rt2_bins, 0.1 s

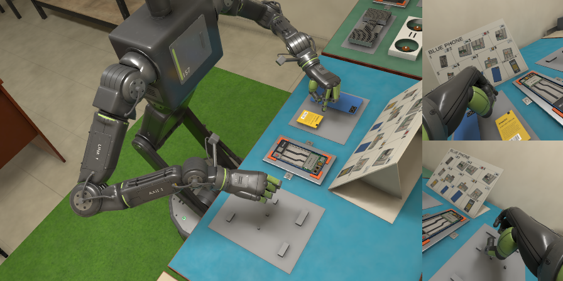R 438 -179 104, 27 41 -87, 90 20 38, 16, tips 17 25 106, 17 68 107, 7 43 74, -10 40 66, -21 39 60. L 447 160 97, 28 -40 -87, -91 17 -37, 0, tips 21 -44 80, 18 -46 124, 6 -44 74, -10 -40 66, -22 -39 59. Base. Camera 750 -621 1010, -47 43 -77, 81 56 -18

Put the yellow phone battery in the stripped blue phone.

0 128 128 128 128 128 128 213 128 128 128 128 128 128 128 128 128 128 128 128 128 128 128 126 135 129 128 128 127 255 128 128 128 128 128 128 128 128 128 128 128 128 128 128 128 128 128 128
